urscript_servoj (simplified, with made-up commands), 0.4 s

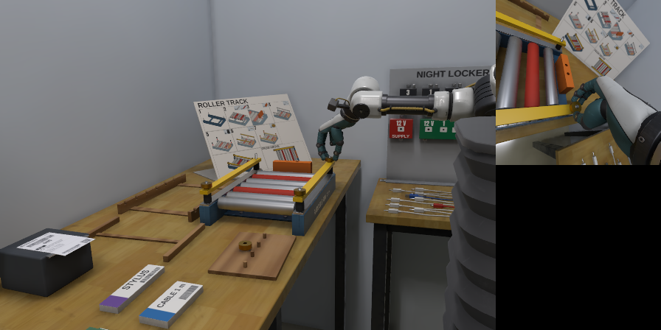R joints 1 49 92 24 -60 42, 452 -554 108, 4 -2 -100, 83 -55 4, 16, tips 8 33 123, 26 62 125, 7 65 125, -10 42 57, -22 42 51. Torso joints 409. Base. Camera 209 702 380, 37 -90 -22, -93 -37 -4
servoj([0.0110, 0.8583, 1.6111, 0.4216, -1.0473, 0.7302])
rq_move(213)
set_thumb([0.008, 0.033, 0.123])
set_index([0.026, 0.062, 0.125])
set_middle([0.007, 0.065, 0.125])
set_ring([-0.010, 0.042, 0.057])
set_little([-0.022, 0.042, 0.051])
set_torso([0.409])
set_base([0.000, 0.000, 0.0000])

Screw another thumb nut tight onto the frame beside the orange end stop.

servoj([0.2328, 0.6024, 1.4889, -0.0374, -1.4463, 1.1586])
rq_move(254)
set_thumb([0.025, 0.058, 0.112])
set_index([0.021, 0.046, 0.119])
set_middle([0.006, 0.048, 0.118])
set_ring([-0.010, 0.043, 0.056])
set_base([0.000, 0.000, -0.0018])
